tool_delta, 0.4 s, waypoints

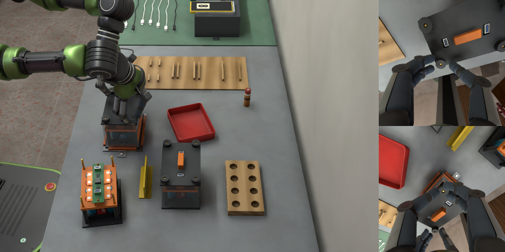R -153 885 976, 1 100 0, -70 1 -71, 9, tips 0 -13 144, 12 11 145, -12 14 146. L -226 877 1094, 0 100 0, -42 0 -91, 28, tips 0 23 145, 12 -22 147, -12 -22 146. Base. Camera 1004, 0 69 73, 100 0 0

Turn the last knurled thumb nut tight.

R498500500500500500502t500498500i500502500m500501500 L526487488500501455502t500500500i500499499m500499500 B500500500
